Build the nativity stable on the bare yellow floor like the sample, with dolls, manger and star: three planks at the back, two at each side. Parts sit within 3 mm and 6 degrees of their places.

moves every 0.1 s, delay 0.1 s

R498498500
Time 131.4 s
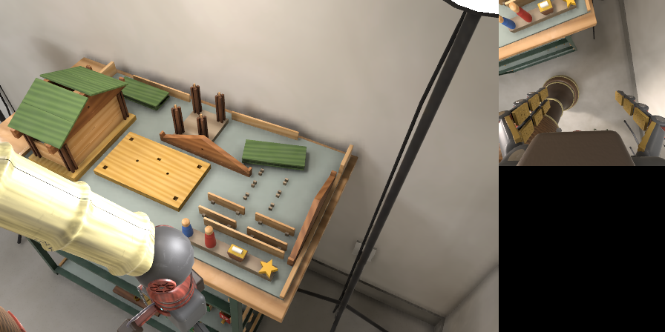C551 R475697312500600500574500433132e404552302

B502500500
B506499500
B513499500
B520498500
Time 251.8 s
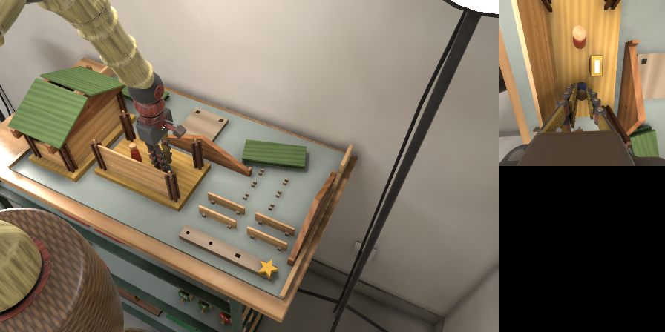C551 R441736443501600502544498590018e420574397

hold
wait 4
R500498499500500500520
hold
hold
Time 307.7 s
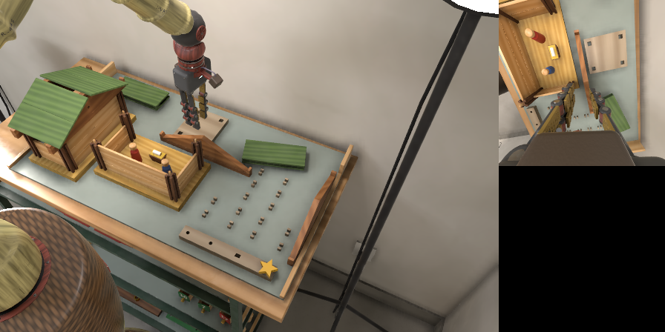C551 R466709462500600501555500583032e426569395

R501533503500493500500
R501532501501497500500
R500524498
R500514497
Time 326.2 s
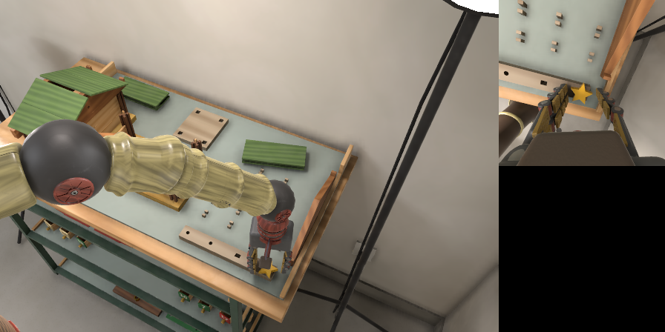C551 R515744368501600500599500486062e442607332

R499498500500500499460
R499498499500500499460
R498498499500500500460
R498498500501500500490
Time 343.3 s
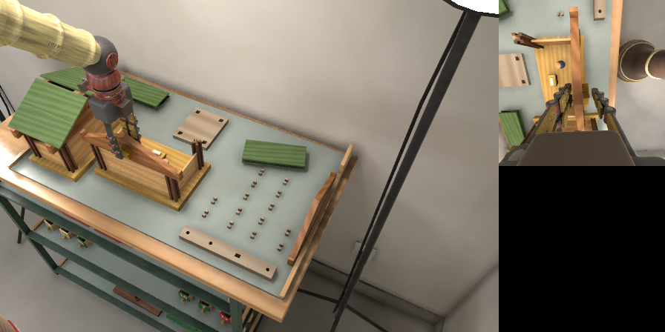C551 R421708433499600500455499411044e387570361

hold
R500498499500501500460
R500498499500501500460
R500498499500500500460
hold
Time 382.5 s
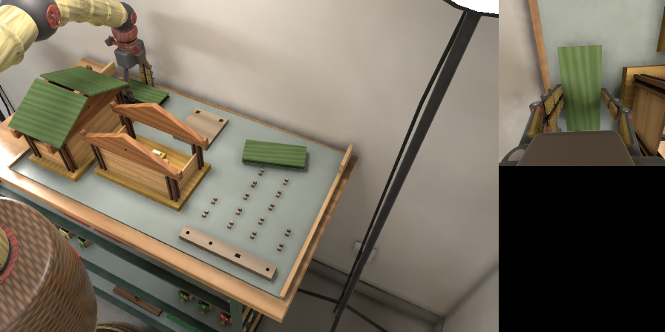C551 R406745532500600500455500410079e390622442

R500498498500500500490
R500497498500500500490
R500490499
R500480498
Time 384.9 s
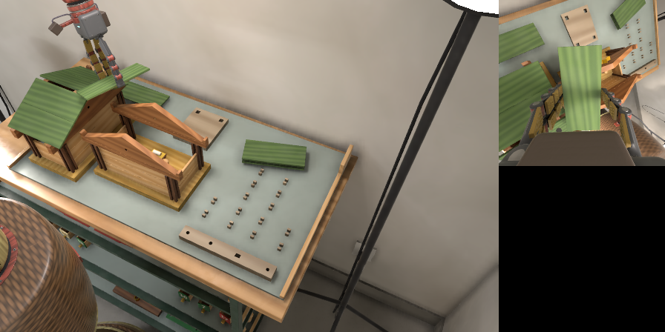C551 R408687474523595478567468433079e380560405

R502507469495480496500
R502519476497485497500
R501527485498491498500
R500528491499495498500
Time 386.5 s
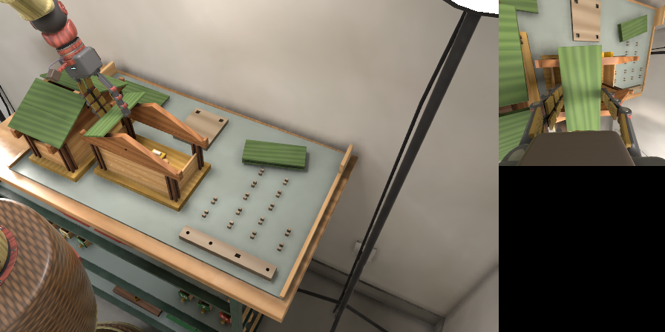C551 R410701459537591482582459460079e377560402

R500499498
hold
R500498498500501500500
hold
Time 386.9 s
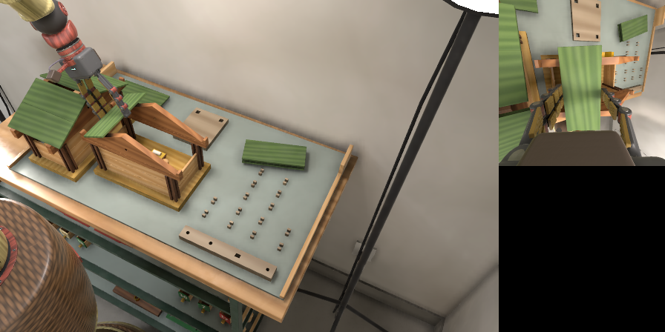C551 R410702459537591482582459460079e377560402

hold
hold
R501499499
R501500499499500500500
R501501499
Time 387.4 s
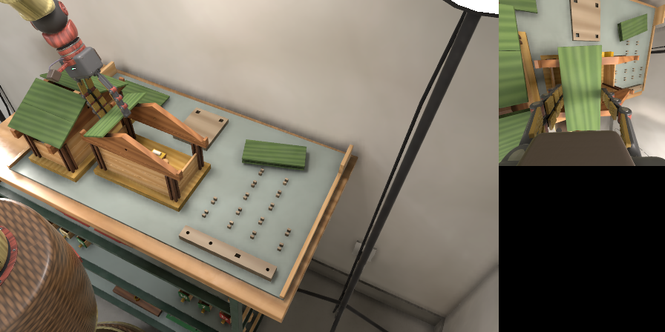C551 R410702459537591482581459459079e377560402

R501501498
R502501498
R502502497
R502502497
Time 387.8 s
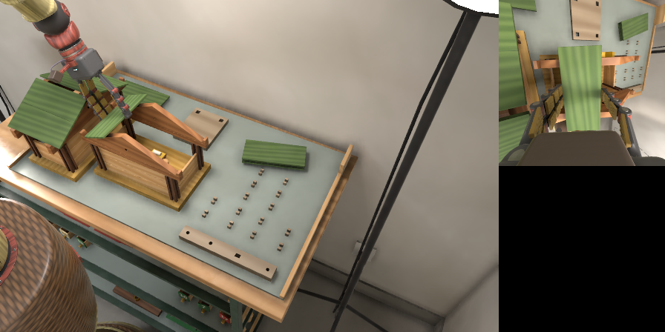C551 R410703459537591481581458460079e377561403

R502503497
R502503498
R502502498
R501500498
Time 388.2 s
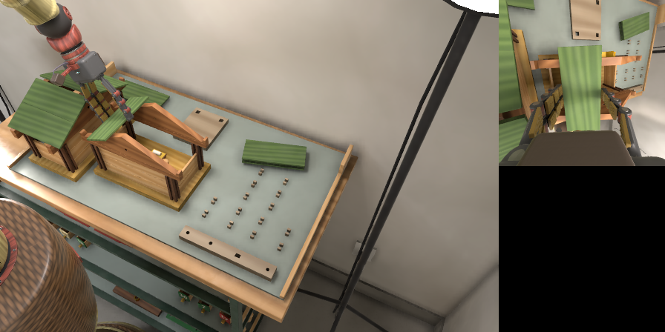C551 R411705458537591481581458460079e378562404

hold
hold
hold
R500499498500500500515
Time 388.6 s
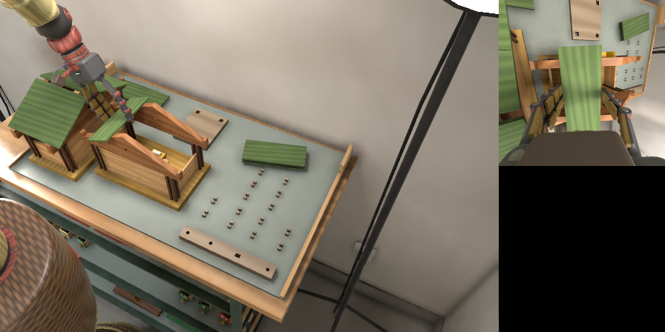C551 R411705458537591481581458460079e378562404

hold
R500499498
hold
hold
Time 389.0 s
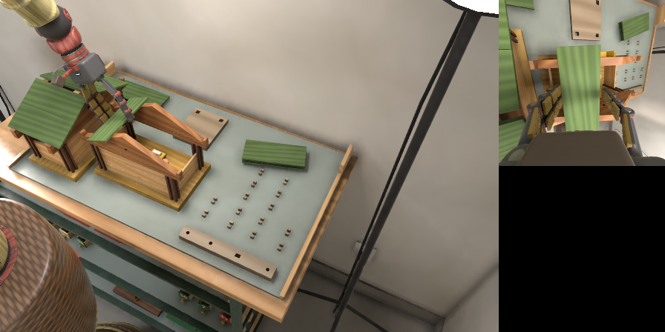C551 R411706458538591481581458460088e378563404

hold
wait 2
R498492500
R496486501
R496483501
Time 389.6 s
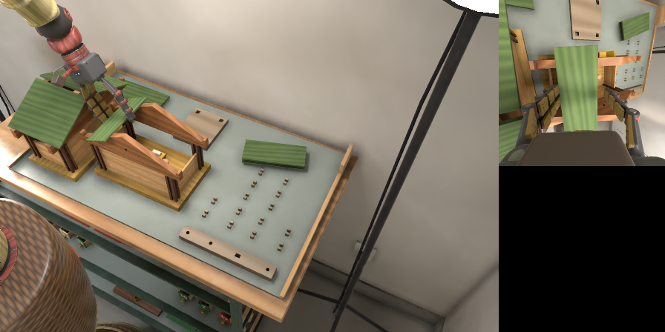C551 R411705458537591481581458460094e378562404

R499482498500501500500
R507475499501503501500
R516467499501505502500
R528466499501509503500
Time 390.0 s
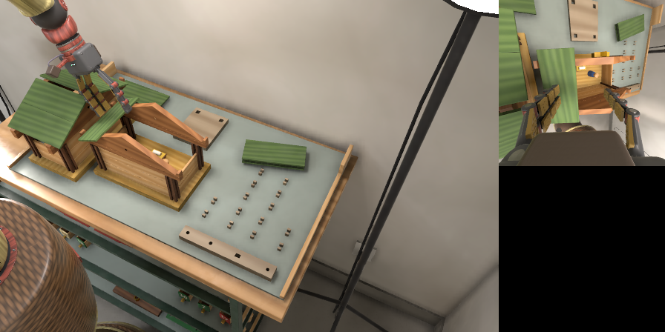C551 R411698459537591481581459458094e377558400

R538472499502512503500
R548483501503515504500
R554492501503518504500
R557498500504519504500
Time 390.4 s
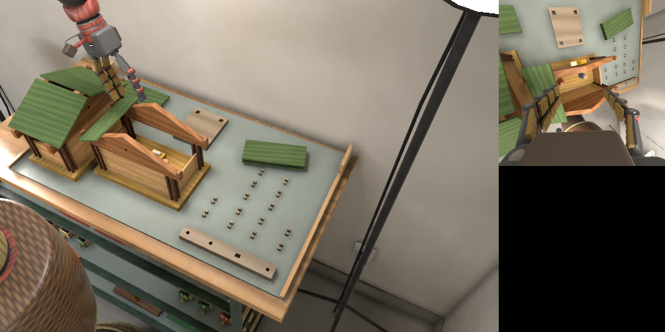C551 R426686459529593479575464445094e385555396

R557500500505519504500
R556503500505518504500
R556507499505518503500
R556516500506518502500
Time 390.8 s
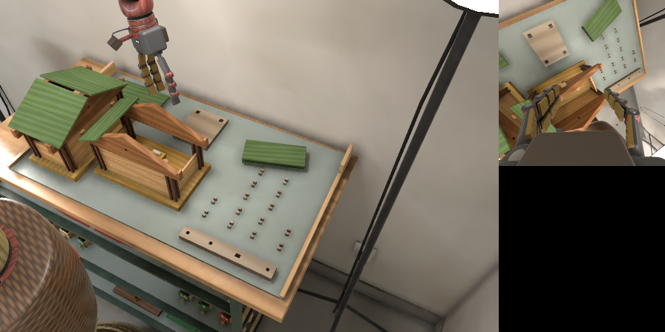C551 R449687460516596478559473424094e400560398

R557526500506518502500
R557537500506518502500
R557542501507519501500
R556545501507519500500
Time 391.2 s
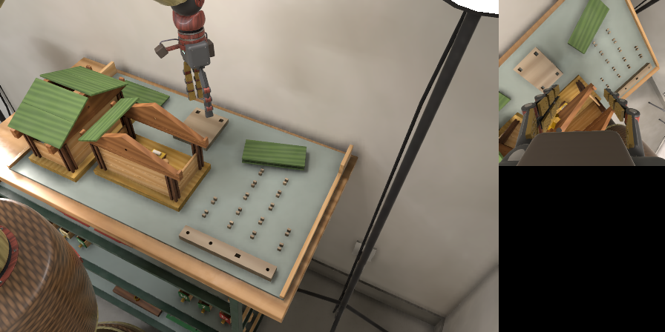C551 R473697461506598482538481409094e418571402

R556544501507518500500
R555544500507518500500
R555544501507518499500
R550544501507516499500
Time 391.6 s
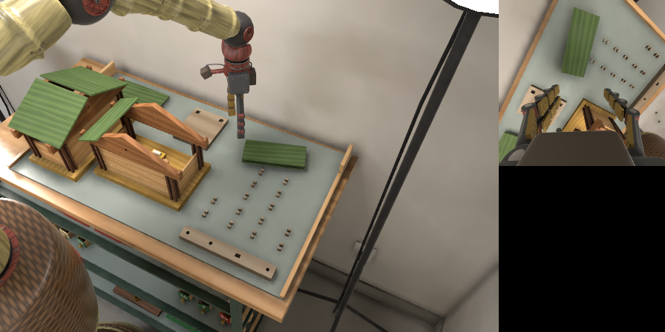C551 R497716462500600490512490401094e436590404

R544543501506514499500
R535537501505511498500
R526530501504509498500
R517520501503506498500
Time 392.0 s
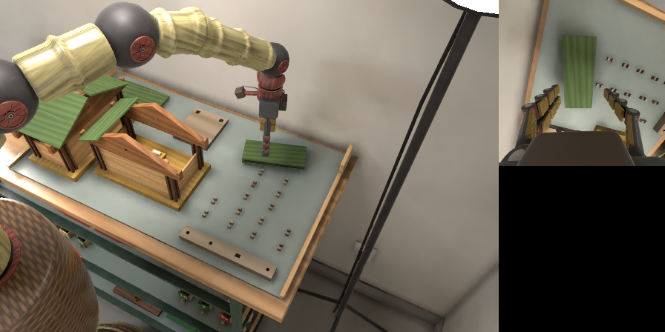C551 R516734462498600497491497400094e449610404

R509512500502503498500
R503504501
R500499500501501499500
hold
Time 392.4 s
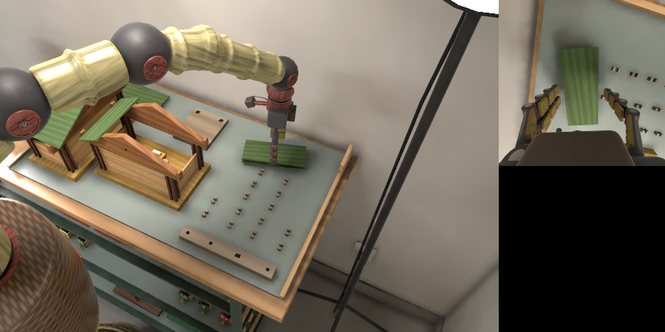C551 R522740463500600500485500401094e452617404

hold
hold
hold
R498499500
R498499501
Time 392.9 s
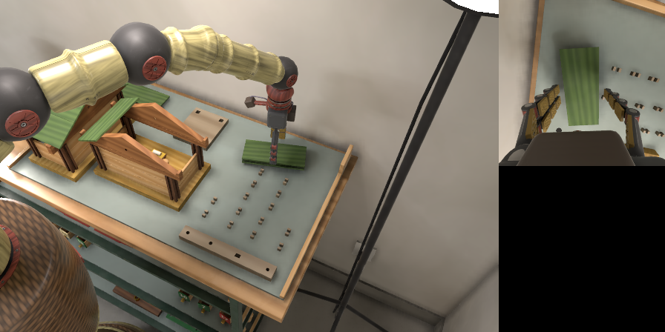C551 R522740463500600501485501401094e452617404

hold
hold
hold
R499503498500499500500
R499507498
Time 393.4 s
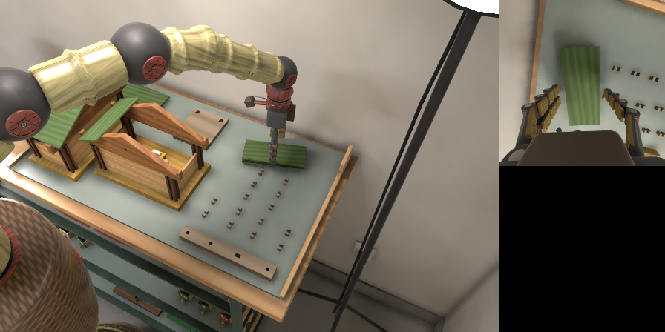C551 R522741463500600501485501401094e452618404

R499510498500499500500
R499507499
R499503499
hold
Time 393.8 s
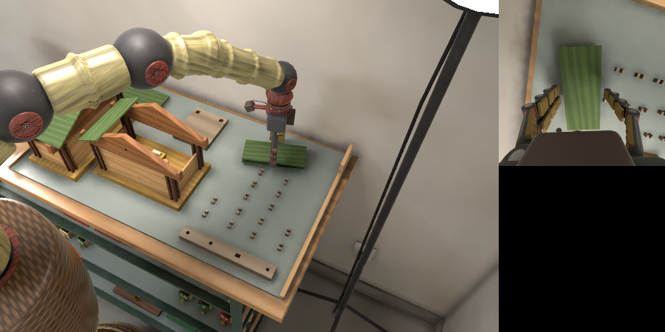C551 R522745463500600500486500401094e452621404

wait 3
R499498499500500500460
R499498499500500500460
R499498499500500500460
hold
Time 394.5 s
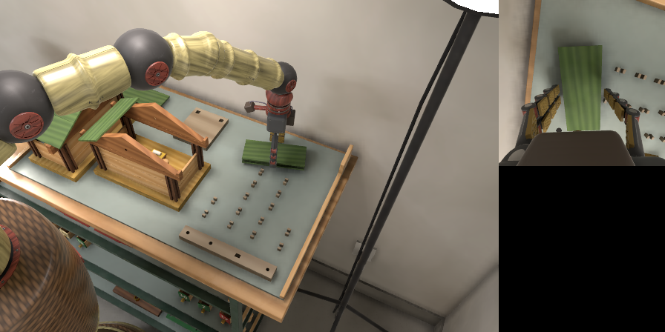C551 R522745463500600500486500401094e452621404

hold
R499498499500500500460
R499498499500500500460
R499498499501500500490
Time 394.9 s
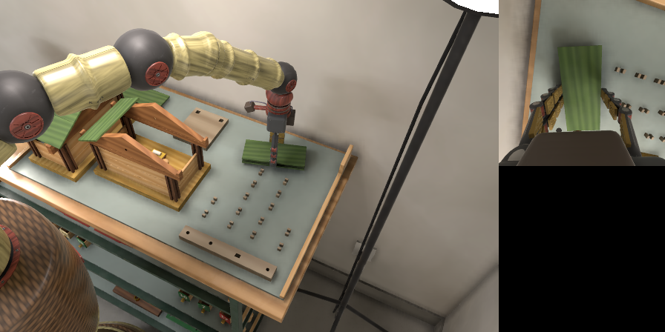C551 R522745463500600500486500401079e452621405

R499498499501500500490
R499498499500500500490
R499494499
R499487499
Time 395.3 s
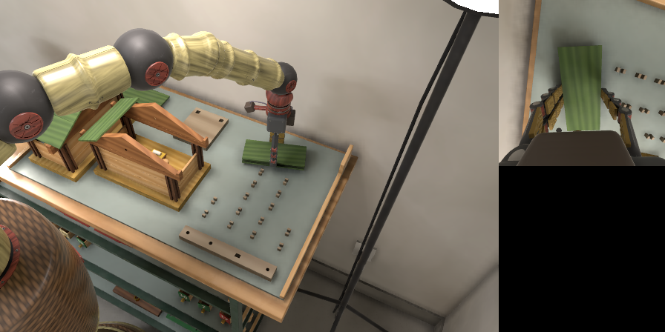C551 R522745463500600501486501401079e452621404

R496473498501498500500
R491457496502496500500
R483445492503491499500
R474442487505486500500
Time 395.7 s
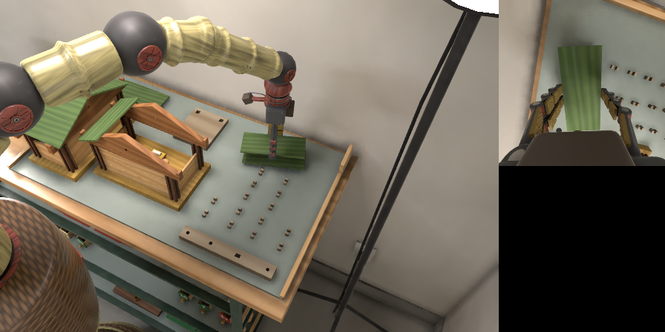C551 R520733463501600503490503401079e450611403

R465443484506481501500
R458445481507476502500
R453450479508473503500
R449462477509471504500
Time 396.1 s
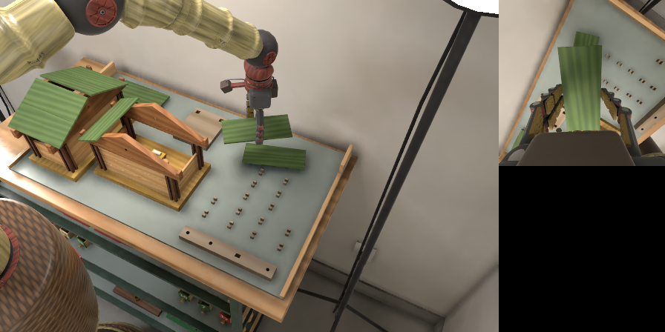C551 R505710456499599513519513403079e440584393

R448474477509470505500
R448486477508470506500
R448492477508471507500
R448495477507471508500
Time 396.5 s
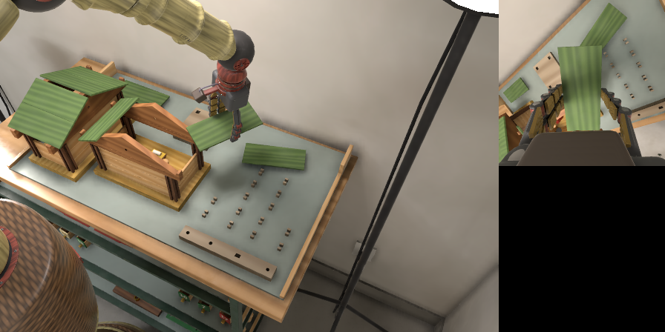C551 R484701446487597522556526421079e430568382

R451496478506472508500
R457500480505475508500
R464505483504480507500
R473508488503485506500
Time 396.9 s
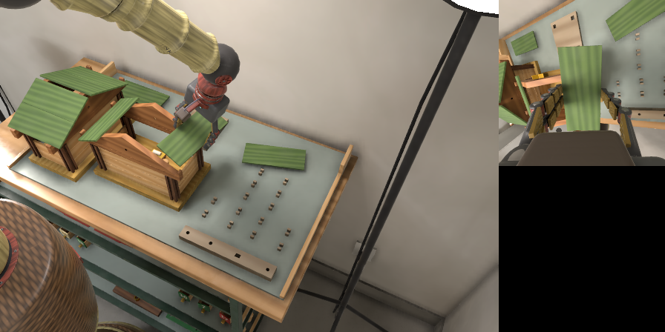C551 R465701438469593522577538449079e425564378

R481509491501489504500
R489507495500494503500
R495503497500497501500
R498500498
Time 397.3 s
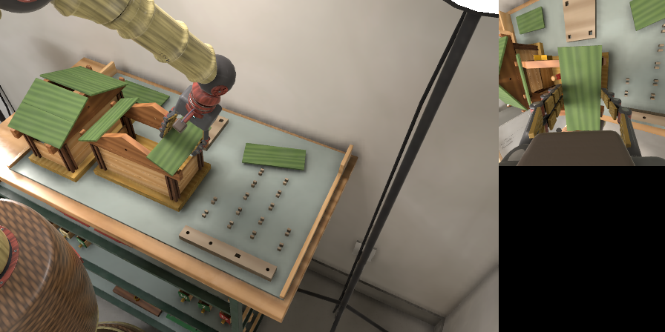C551 R458704435462590519581543460079e426566378

hold
hold
hold
hold
hold
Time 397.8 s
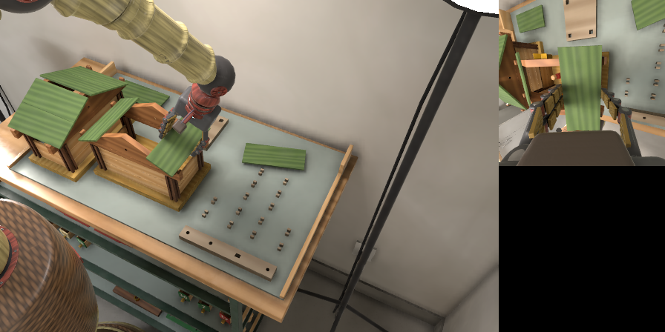C551 R458705435462591519582542461079e426566378

R500498499
hold
R500498499
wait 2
R498501500
R497503501
R497503501
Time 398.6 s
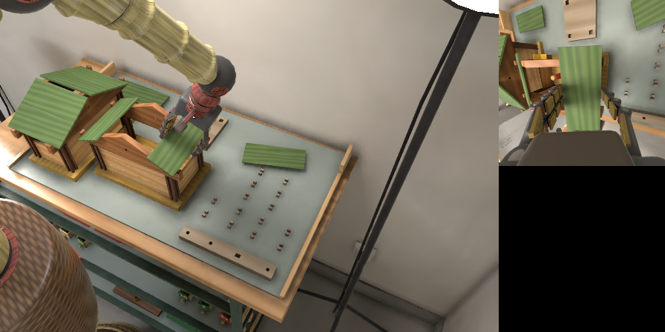C551 R458705435462591519582542461079e427567379

R498501501
hold
hold
hold
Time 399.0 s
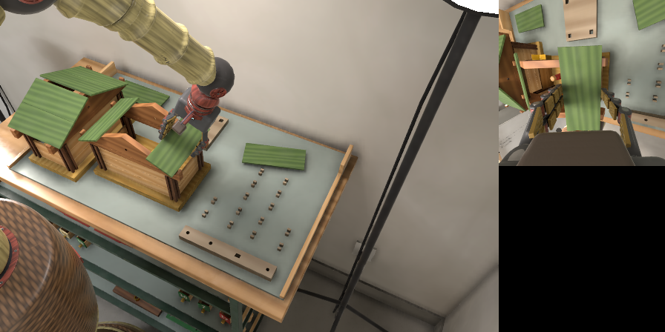C551 R457706436462591519582542461079e427567379

R499499499
R499499500
R498500500
R498501500
R497502500
